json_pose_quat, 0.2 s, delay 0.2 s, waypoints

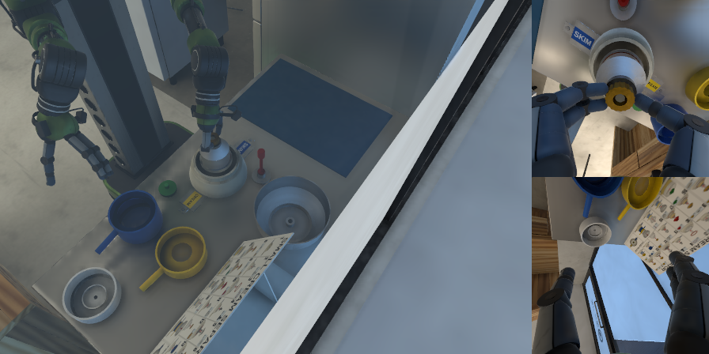R 396 -436 1097, 54 -36 -76, 80 51 32, 126, tips 0 -75 146, 12 74 147, -12 74 147. L 490 -109 949, -1 1 -100, 46 -89 -1, 31, tips 0 25 130, 12 -23 130, -12 -23 130. Base. Camera 1005 -580 1844, -31 44 -85, 81 58 1
{"right": {"position": [0.396, -0.436, 1.097], "rotation": [0.343, 0.495, 0.798, -0.010], "gripper": 0.126, "thumb": [0.000, -0.075, 0.146], "index": [0.012, 0.074, 0.147], "middle": [-0.012, 0.074, 0.147]}, "left": {"position": [0.490, -0.109, 0.949], "rotation": [0.005, -0.971, -0.238, 0.005], "gripper": 0.031, "thumb": [0.000, 0.025, 0.130], "index": [0.012, -0.023, 0.130], "middle": [-0.012, -0.023, 0.130]}, "base": [0.000, 0.000, 0.000]}

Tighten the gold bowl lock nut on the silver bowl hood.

{"right": {"rotation": [0.344, 0.492, 0.800, -0.010]}, "left": {"position": [0.491, -0.109, 0.951], "rotation": [-0.002, -0.950, -0.313, 0.000], "gripper": 0.014, "thumb": [0.000, 0.020, 0.127], "index": [0.012, -0.020, 0.129], "middle": [-0.012, -0.019, 0.129]}}
